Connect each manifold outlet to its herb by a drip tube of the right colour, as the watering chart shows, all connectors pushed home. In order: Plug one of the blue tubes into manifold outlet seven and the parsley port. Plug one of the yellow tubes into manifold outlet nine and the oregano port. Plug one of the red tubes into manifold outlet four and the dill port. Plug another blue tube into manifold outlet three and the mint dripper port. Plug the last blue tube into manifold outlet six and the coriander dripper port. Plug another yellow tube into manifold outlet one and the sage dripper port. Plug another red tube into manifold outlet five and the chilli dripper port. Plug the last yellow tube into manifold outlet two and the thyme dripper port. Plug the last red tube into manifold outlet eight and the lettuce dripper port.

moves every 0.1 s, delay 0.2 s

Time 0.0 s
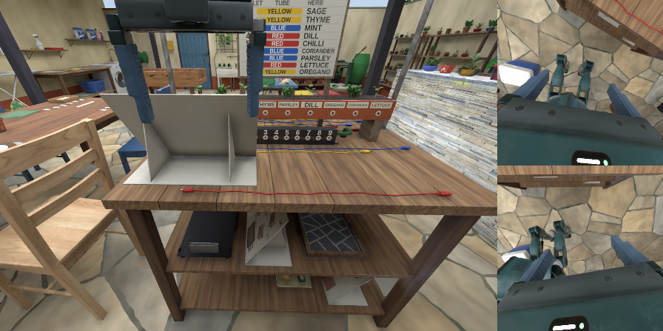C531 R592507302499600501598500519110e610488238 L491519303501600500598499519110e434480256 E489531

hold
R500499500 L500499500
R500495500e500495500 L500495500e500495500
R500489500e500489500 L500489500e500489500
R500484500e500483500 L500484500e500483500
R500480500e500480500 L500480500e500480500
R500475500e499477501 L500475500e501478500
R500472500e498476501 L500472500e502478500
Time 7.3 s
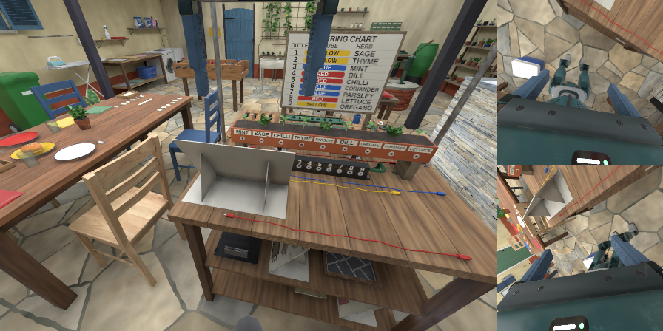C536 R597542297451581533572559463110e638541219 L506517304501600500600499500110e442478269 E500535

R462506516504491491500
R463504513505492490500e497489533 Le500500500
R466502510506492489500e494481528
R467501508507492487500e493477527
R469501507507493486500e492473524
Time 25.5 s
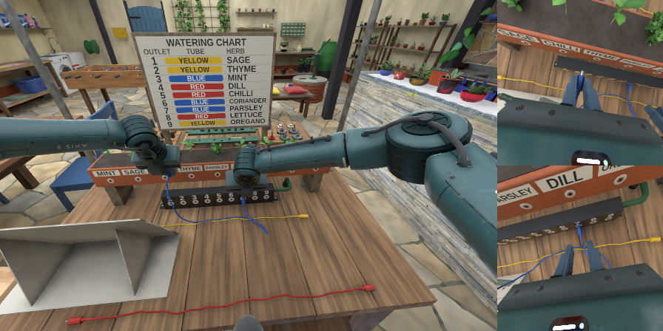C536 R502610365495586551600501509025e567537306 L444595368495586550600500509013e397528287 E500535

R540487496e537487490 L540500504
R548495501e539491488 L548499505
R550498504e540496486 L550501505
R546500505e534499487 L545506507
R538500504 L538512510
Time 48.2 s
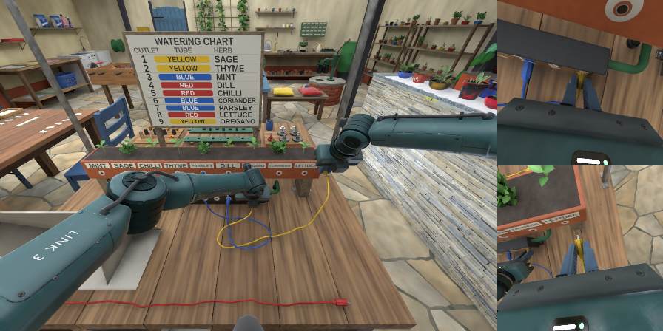C536 R565596372500586550600500500013e610528288 L508638379501587549600499501013e457562304 E500535

hold
hold
L500498499
L500493496
L500484491
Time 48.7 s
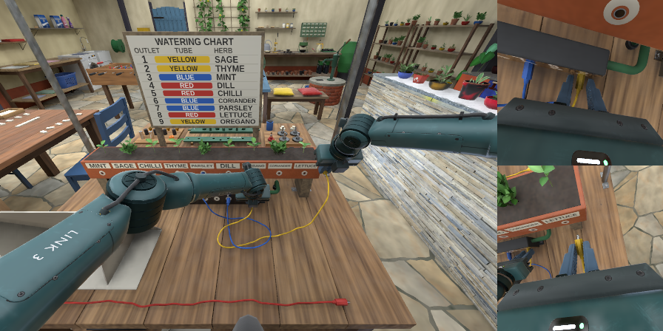C536 R565596372500586550600500500013e610528288 L508637379501587549600499501025e457561305 E500535

L500475485
R500500500500501501500 L499466480
L500459477
R500499499 L500455475
R499499499 L499454474
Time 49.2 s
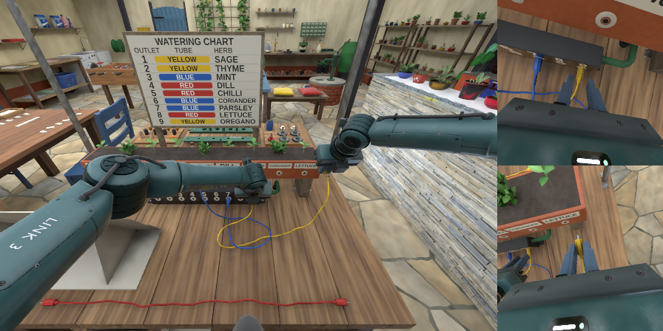C536 R565596372500586550600500500013e610528288 L508627373501587550600499501025e450553307 E500535

R495500500 L495458476
R488500500 L488464480
R477500500 L478474485
R466500500e479495514 L467483490
R457500500e473495517 L457491495
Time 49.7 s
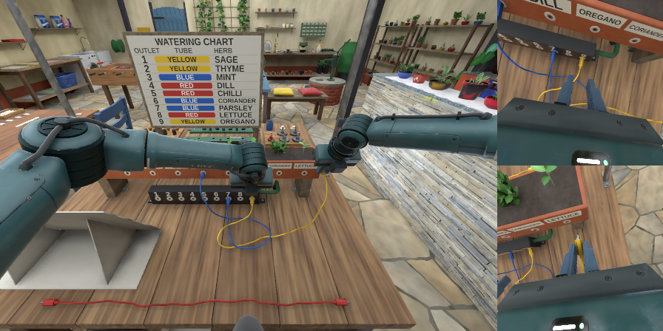C536 R563596372500586550600501499013e609528289 L505605361501587550600499501025e438538307 E500535

R450499501e467496519 L450497498
R447499500e464498519 L447500500
R447500500e462499518 L446501500
R447500500e461501516 L446500500
R447501500e459502514 L447500500
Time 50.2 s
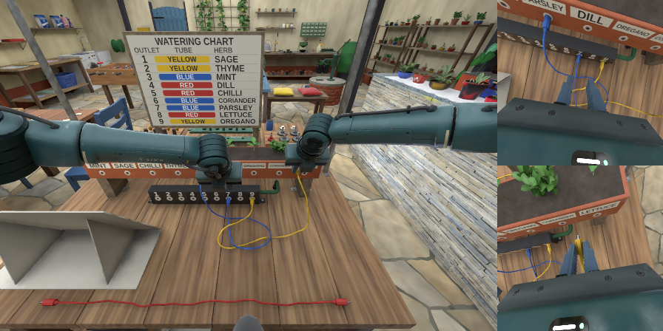C536 R541595372500587550600500499013e594526297 L483600358501587550600499501025e418533301 E500535

R451503502e459504512 L451500501
R458507505 L458500500
R469516509 L469500500
R480524514 L480500500
R490529517 L490500501
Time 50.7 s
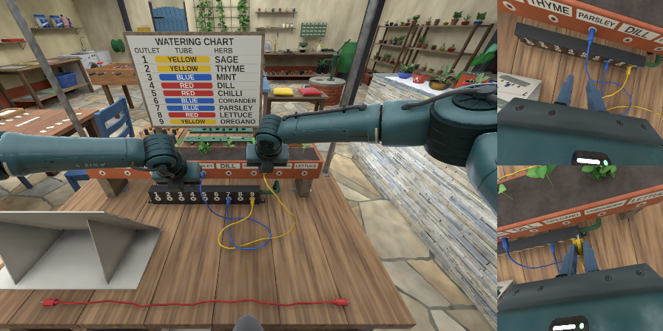C536 R515597373500587550600500499013e574528304 L458601358501587550600499501025e398534289 E500535

R496529517 L496500500
R499524514
R501517509
R501509505
R501504502
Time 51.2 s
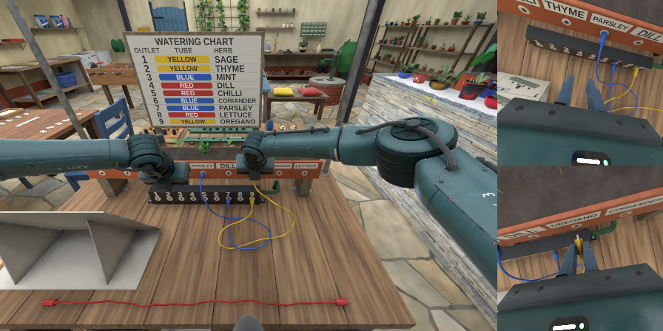C536 R509610381500587550600500499013e563540307 L452601358501587550600499501025e395534286 E500535

hold
hold
hold
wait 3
R500500504497500500500
R499500507495500500500
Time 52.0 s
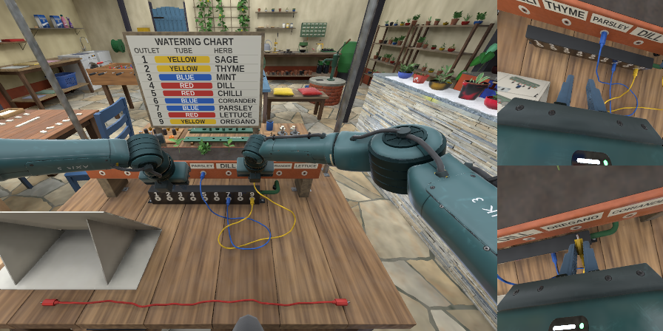C536 R510613382500587550600500499013e562542307 L452601358501587550600499501025e395534286 E500535

R499500508
R500500507
R500500508
R500499510
R500499513
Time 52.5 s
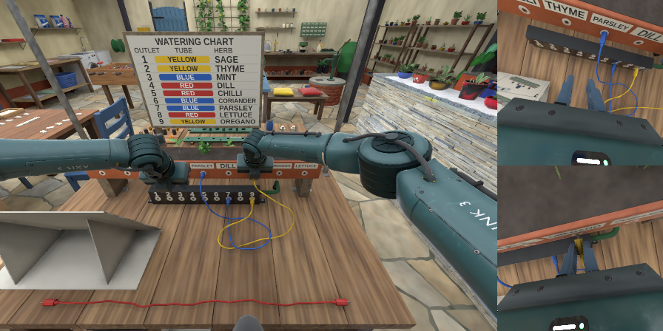C536 R509613386500589546600500499013e559545307 L452601358501587550600499501025e395534286 E500535

R500499517
R500499519
R500499521
hold
hold
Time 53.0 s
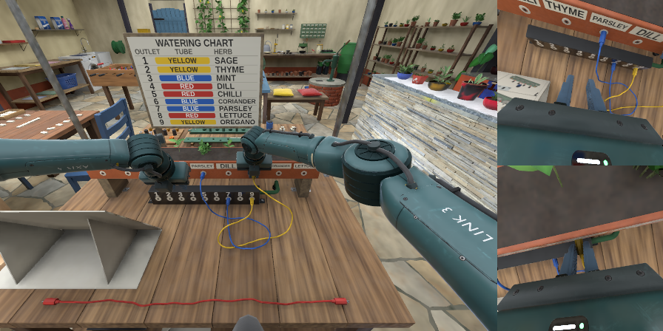C535 R509613389501590543600500499013e553548307 L452600359501587550600499501025e395534287 E500535

R500499515
R500499514
R500499510
R500499506e508492501
R500499503
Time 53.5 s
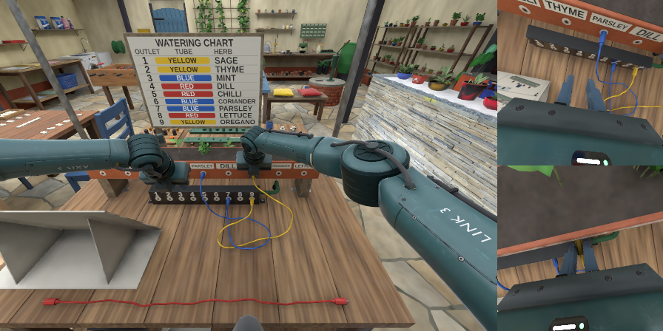C535 R509613389501590543600500499013e552548307 L452600359501587550600499501025e394534287 E500535

R500499502
R500499501
hold
hold
R500498501501500500512
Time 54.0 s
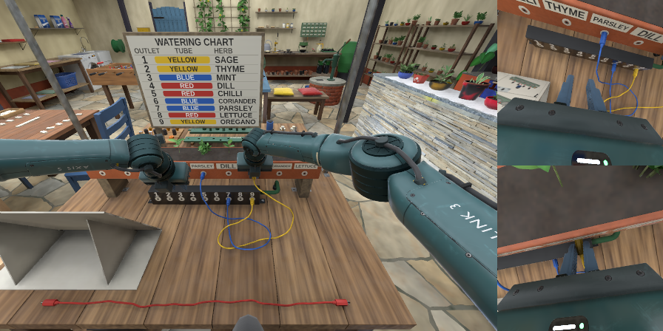C536 R509613388500589545600500499013e556546307 L452601358501587550600499501025e395534286 E500535

hold
hold
R500501500
R500500500
R500496497
R500489494
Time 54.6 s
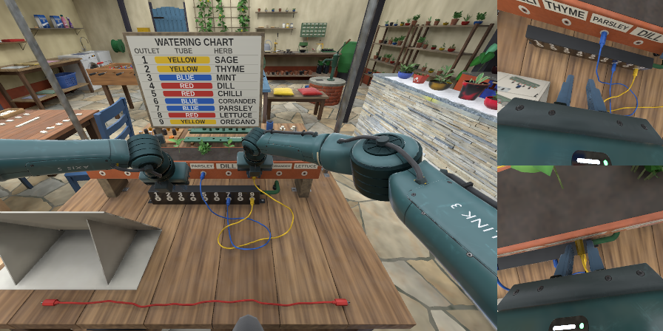C536 R509613388500589546600500499025e556546307 L452601358501587550600499501025e395534286 E500535

R500479490
R501471485 L500499500
R507464479 L499495498
R514462475e531465494 L497490495
R523464473500500500500 L496483492
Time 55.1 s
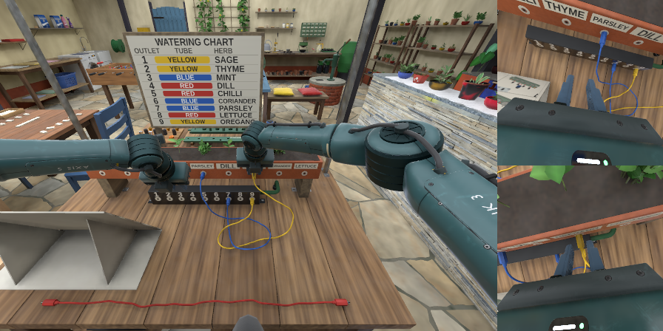C536 R510605384500589546600500499025e561539307 L452601358501587550600499501025e395534286 E500535

R532468471501500500500 L494478489
R539471470 L493473487500500501500
R543473469 L493471486
R545474468500500500500e549479474 L492469485e490486484
R545474468501500499500 L492469485
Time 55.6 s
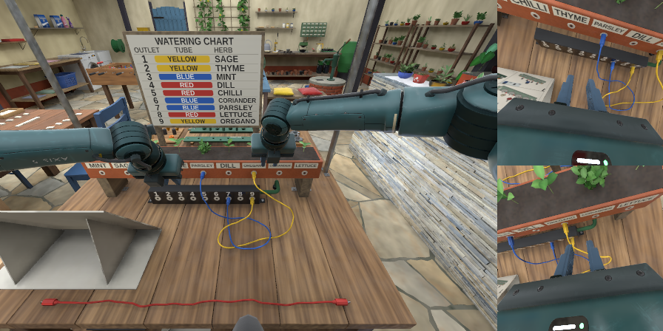C536 R522587370500588548600501500025e582523301 L449591354500587550600499501025e391530282 E500535

R545474468 L492470485
R546474469 L492470485
R546474469500500500500 L492469485
R544475469501500500500e541499458 L492469486
R540477472e534501461 L493473487
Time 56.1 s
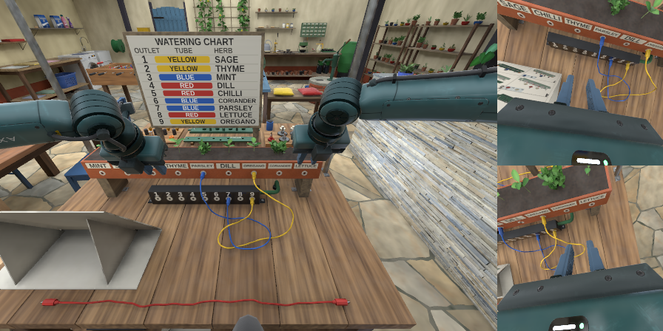C536 R545573353500587550600500500025e607515285 L445575346500587550600500500025e386525273 E500535

R534480477e527504466 L494477489500500501500
R525486484e519505475 L495484492
R517492490 L497490495
R508496495500500499500 L499494498
hold
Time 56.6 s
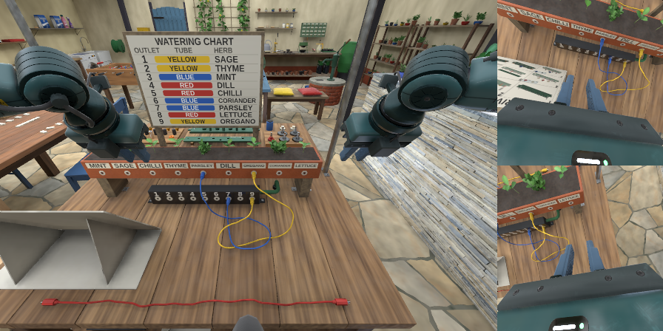C536 R564562340500586551600500500025e624517266 L442562339500587550600500500025e382522267 E500535

hold
hold
R501500500
B500500501
B498497509
B495490525
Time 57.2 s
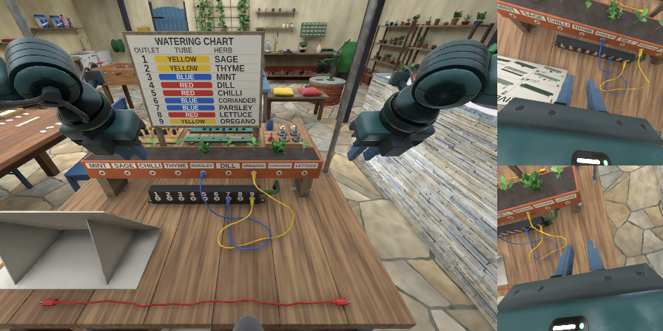C536 R566561338500586551600499500025e625517264 L442561339500587550600501500025e382522267 E500535

B492482543
B491477557
B489474566
B489472568
B489474565
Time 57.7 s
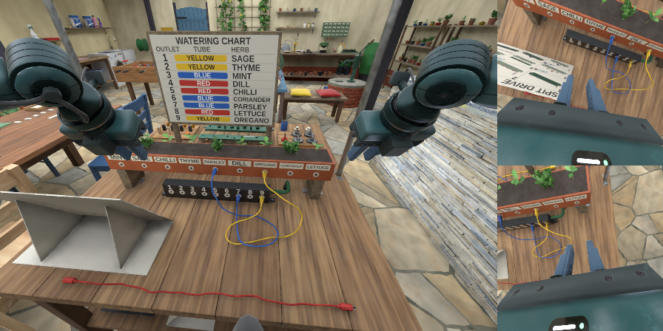C536 R566561338500586551600499500025e625517265 L442561339500587550600501500025e382522267 E500535

B491478556
B493483542
B496490524
hold
hold
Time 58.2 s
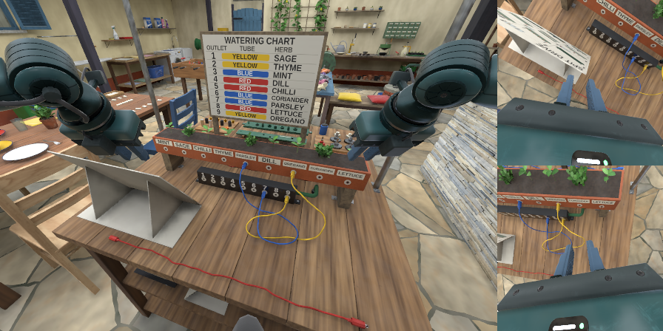C536 R566561338501586551600499500025e625517265 L442561339500587550600500500025e382522267 E500535

hold
hold
L500500500
hold
hold
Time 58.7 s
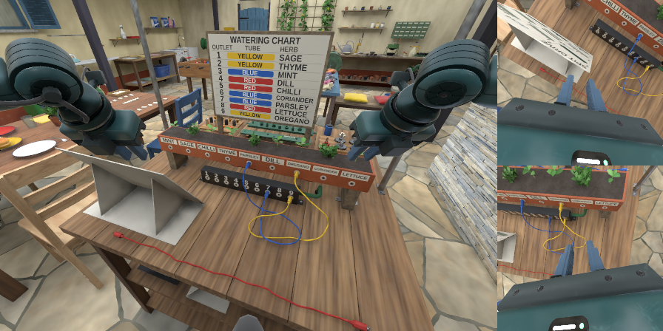C536 R566561338500586551600499500025e625517264 L442561339500587550600500500025e382522267 E500535

hold
hold
R500501499500497500505 L498501500500500500514
R499503497500492499500 L495503500500499500500
R498507494499486499500 L490507500499498500500
R497509492499480499500 L486509500498497500500
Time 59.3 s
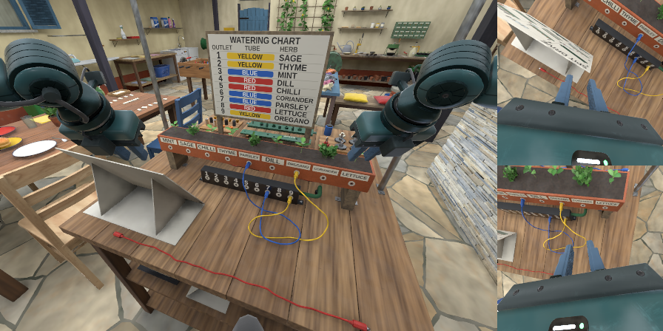C536 R566561338499586551600499503030e625517264 L441561339499587550600501500033e382522267 E500535

R497511490499475498500 L482511500498496500500
R497512488499471498500 L480513501498496499500
R497514487499470498500 L479514501498496499500
R497514487499469498500 L479514501498495500500
R497514486499469497500e505509492 L479513500498495500500
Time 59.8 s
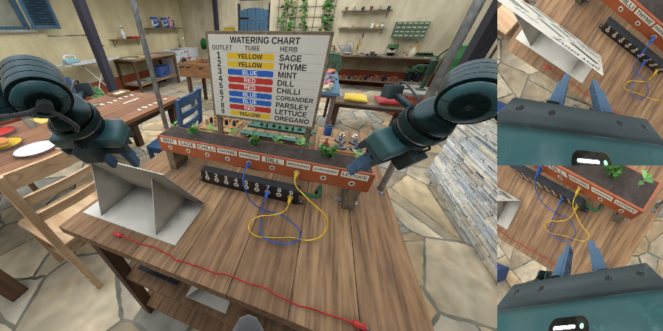C536 R565566333482587545590497543030e630524259 L433567339497588547600500506039e379526264 E500535

R497513486499469497500e504505493 L479513500498496500500
R498513486499469497500 L479514500499496500500
R498514486498469498500 L479514500499495500500
R499514486498469498500 L479514501498495500500
R499514485499470497500 L479513501498496500500
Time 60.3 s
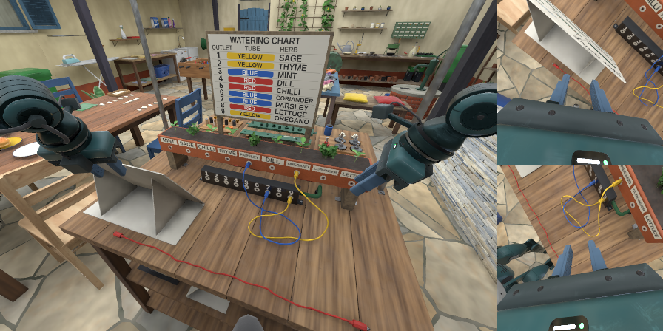C536 R563574326465589529554494584030e633529255 L422574339494590544599500514039e376530259 E500535

R499514485499470497500 L479514500498496499500
R499513485499469498500 L479513500498496499500
R500513486499469498500 L479513500498495500500
R501514485499469497500e496497509 L479513501498495500500
R501514485499469497500 L479514501498496500500
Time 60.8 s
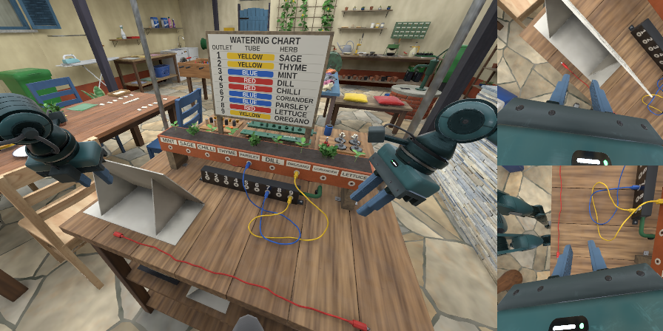C536 R563581319459591505502495600030e633532257 L411581340492591540598499522039e374534256 E500535

R501513485499469498500 L479514500498496500500
R501514486499469498500 L479514500498496500500
R502514486499470498500 L480513501498495500500
R502514486498470498500 L484515501499495500500
R502515485498469498500 L487516501500496500500
